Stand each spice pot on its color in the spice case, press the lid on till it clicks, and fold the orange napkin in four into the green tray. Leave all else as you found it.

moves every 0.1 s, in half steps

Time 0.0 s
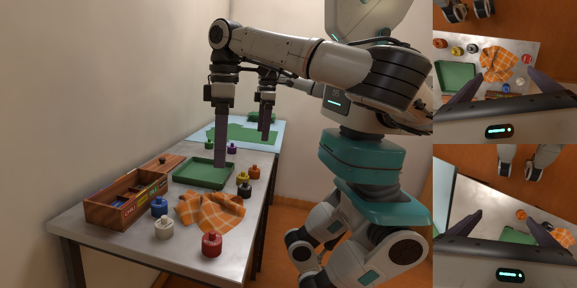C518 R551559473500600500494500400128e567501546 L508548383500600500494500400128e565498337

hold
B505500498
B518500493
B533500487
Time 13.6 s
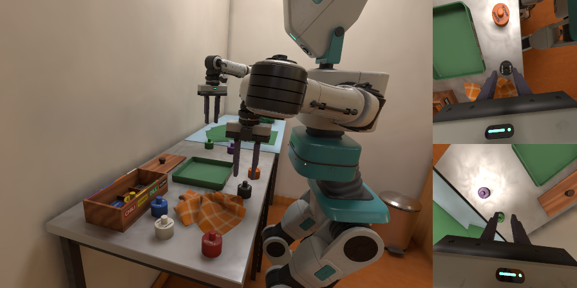C518 R500559520500600500409500458035e556503567 L528578419499600500595501469044e527503344

L504512499
L506526497
L506530497
L502526500
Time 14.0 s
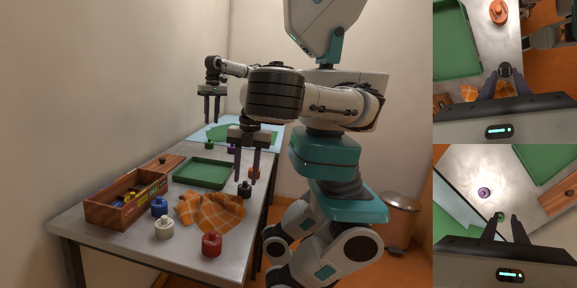C518 R500559520500600500409500458035e556503567 L529584418499600500595500469044e526506344

L500516500
hold
L500500500
L500500500500500500460
L500500500500500500460
L500500500500500500460
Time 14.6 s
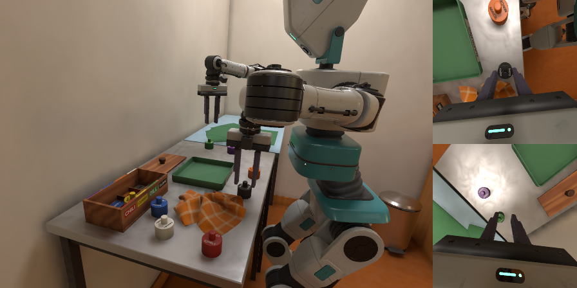C518 R500559520500600500409500458035e556503567 L529585418499600500595500469044e526507344

hold
L500500500500500500478
hold
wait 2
L500478500
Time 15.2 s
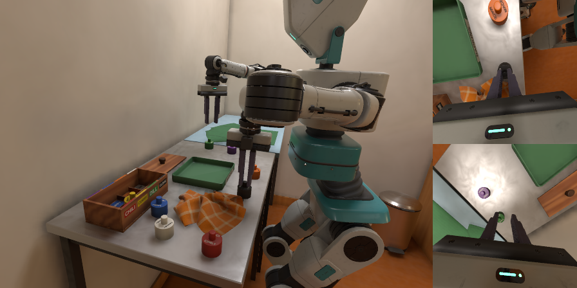C518 R500559520500600500409500458035e556503567 L529585418499600500595500469015e526507344

L500454500e506472499
L498430500e510460498
L488416500e512458498
L457430499
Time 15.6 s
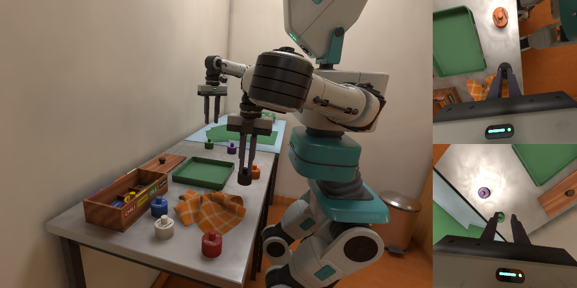C518 R500559520500600500409500458035e556503567 L528570418499600500595501469015e528499343

L427454497
L406480497
L398494496
L396500496e487502518
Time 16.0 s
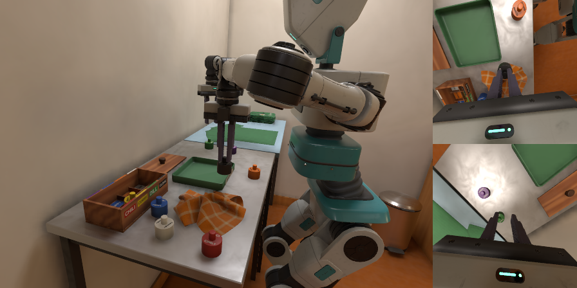C518 R500559520500600500409500458035e556503567 L509564418501600500595499469015e527499345

L396502496
L396502496
L396502496
L396502496
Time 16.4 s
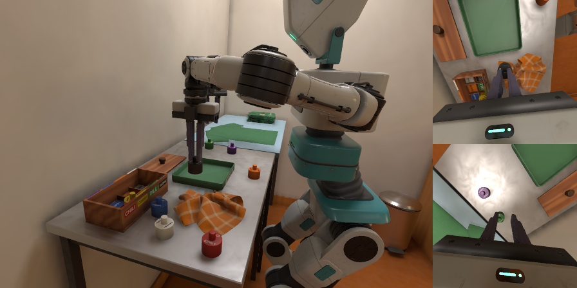C518 R500559520500600500409500458035e556503567 L486564417501600500595499469015e523500351

L396500496
L398500496
L404502497
L423502498
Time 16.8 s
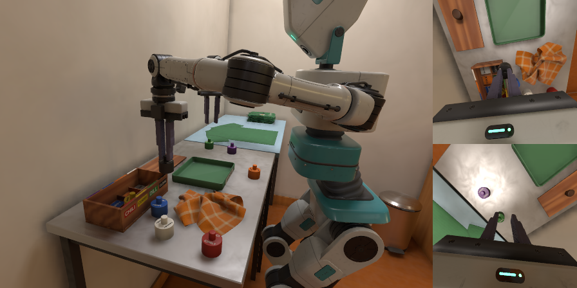C518 R500559520500600500409500458035e556503567 L465564416501600500595499469015e517502363

L447500498
L473500498
L492502499
L498502500
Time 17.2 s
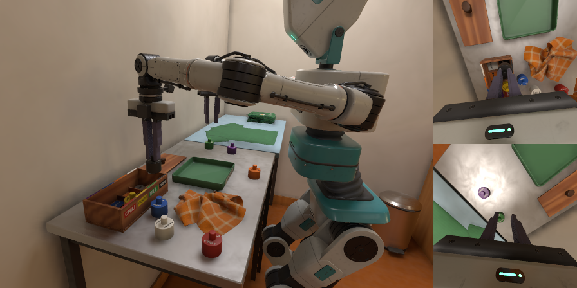C518 R500559520500600500409500458035e556503567 L457564416500600500595500469015e515502367

hold
hold
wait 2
L499514504
L499532506e497506505
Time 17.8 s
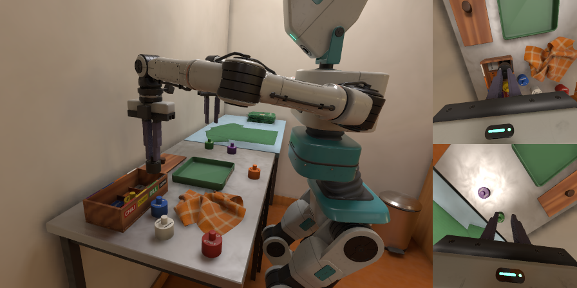C518 R500559520500600500409500458035e556503567 L457566416500600500595500469015e515503368

L498548502
L500554500
L500552500
L500542500
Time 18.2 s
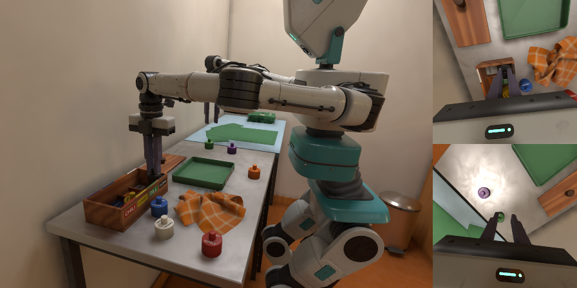C518 R500559520500600500409500458035e556503567 L457577416500600500595500469015e514507368

L500534500
L500526500
L500514500
hold
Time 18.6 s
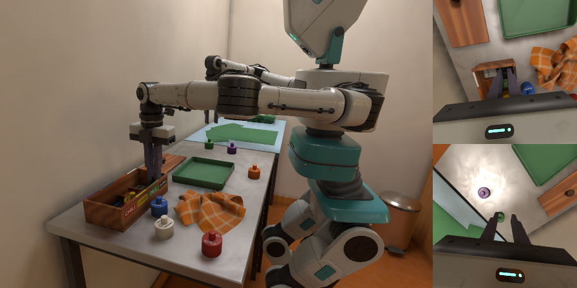C518 R500559520500600500409500458035e556503567 L457583416500600500595500468015e514510367

hold
L500500500500500500510
L500500500500500500505
hold
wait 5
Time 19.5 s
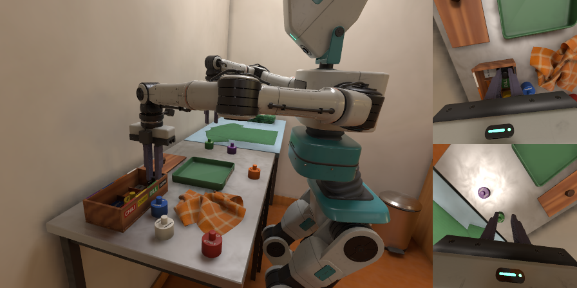C518 R500559520500600500409500458035e556503567 L457583416500600500595500469020e514510367

hold
hold
L500496500
L500476500
L504456501500500500503
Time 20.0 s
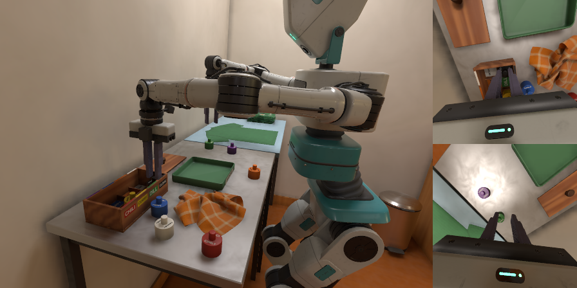C518 R500559520500600500409500458035e556503567 L457579416499600500595500469020e514509367

L526446512
L552448524500500500506
L578468532
L593490540
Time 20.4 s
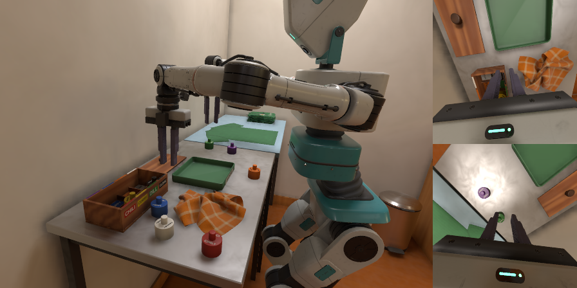C518 R500559520500600500409500458035e556503567 L471570422499600500595501468026e516504363

L600500543500500498503
L602502545500500498506
L602502545e502488500
L600502545502500498503e499486508
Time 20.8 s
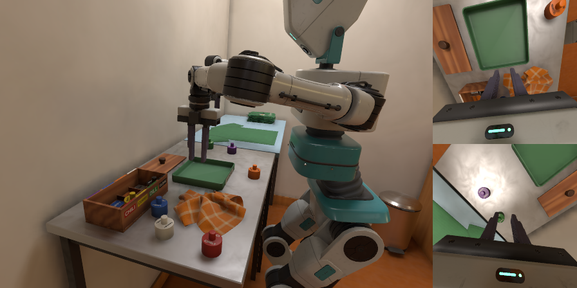C518 R500558520500600500409500458035e556503567 L493570432498600499595501468035e518501361

L600502545e497488517
L602502545499500496503
L602502545
L600502545502500498503
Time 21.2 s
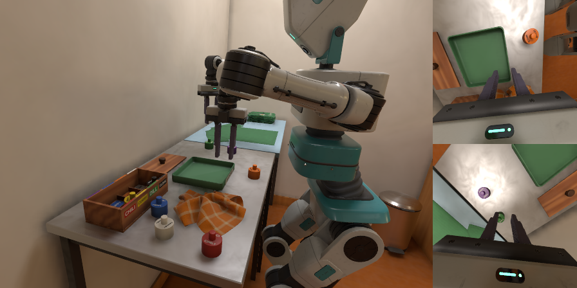C518 R500559520500600500409500458035e556503567 L515571442499600499595500469041e516499366

L600500545
L600502545500500498503
L596510542e490488566
L585518537e494490564
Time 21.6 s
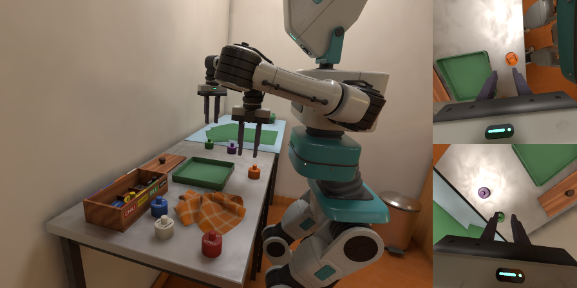C518 R500559520500600500409500458035e556503567 L537572451499600499595500469044e514496379

L559530525
L528536512
L509524505
L502508502
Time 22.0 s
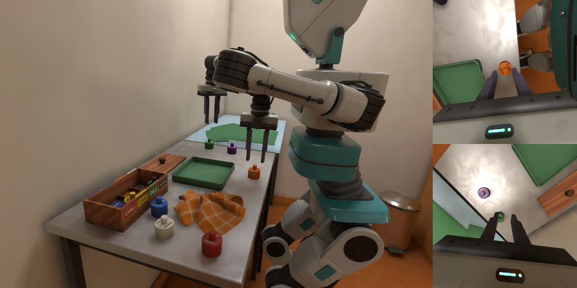C518 R500559520500600500409500458035e556503567 L543578454500600499595500469044e513498386

hold
hold
hold
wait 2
L500514500
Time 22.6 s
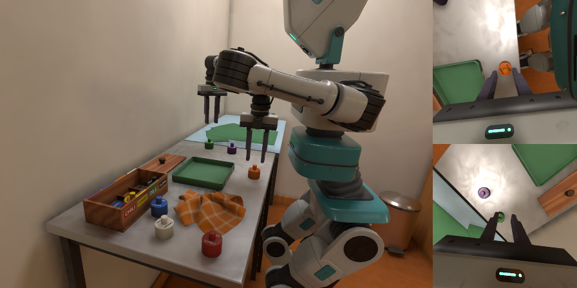C518 R500559520500600500409500458035e556503567 L543578454500600500595500469044e513498386

L500526500
L502530500
L502526500
L500516500
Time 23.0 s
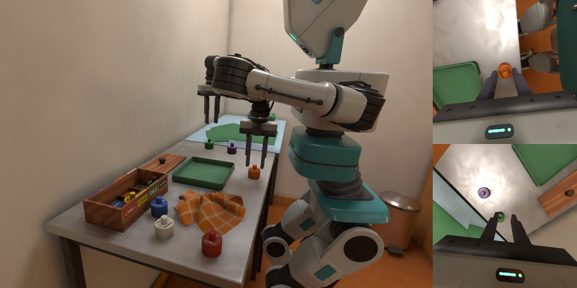C518 R500559520500600500409500458035e556503567 L543584454500600499595500469044e512501387

hold
L500500500
L500500500500500500460
L500500500500500500460
L500500500500500500460
hold
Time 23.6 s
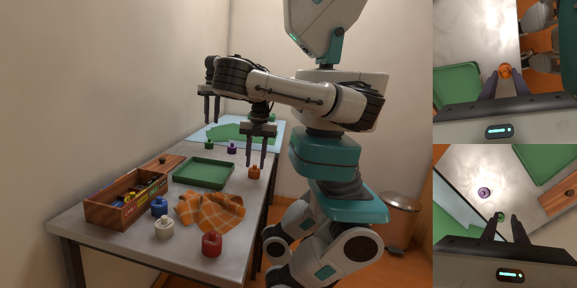C518 R500559520500600500409500458035e556503567 L543585454500600499595500469029e512501387

L500500500500500500460
hold
hold
hold
L500478500
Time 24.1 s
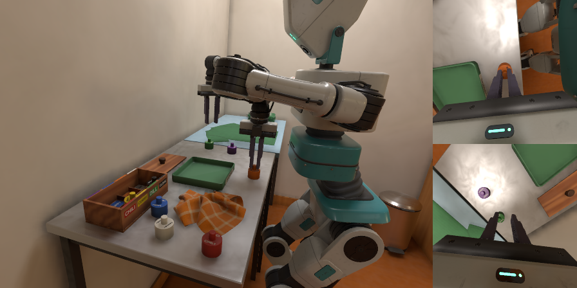C518 R500559520500600500409500458035e556503567 L543584454500600499595500469014e512502387

L500454500
L500432500
L500420498
L500430500
